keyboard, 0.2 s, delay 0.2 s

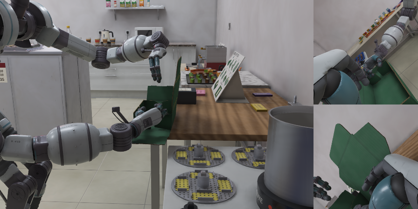R -34 357 1308, -4 1 100, 98 -20 4, 36, tips 29 34 153, 30 90 154, 7 90 154. L 2 257 1546, 12 93 -35, 16 33 93, 49, tips 22 -23 153, 30 -92 155, 6 -93 155. Base. Camera 492, 0 25 97, 100 1 0

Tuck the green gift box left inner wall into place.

R> z7 L> d8 f21 w33 k6 e1 j4
